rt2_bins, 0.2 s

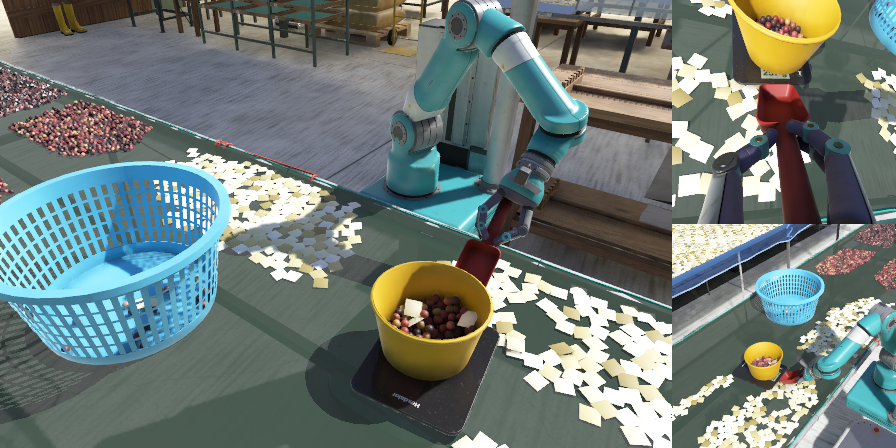R 335 316 113, 65 -16 -74, 5 -97 24, 10, tips 0 -12 121, 10 9 122, -10 16 122. Camera 1053 545 608, -65 -52 -55, -62 79 -2

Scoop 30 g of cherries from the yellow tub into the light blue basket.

0 129 128 127 129 128 127 255 128 128 128 128 128 128 128 128 128
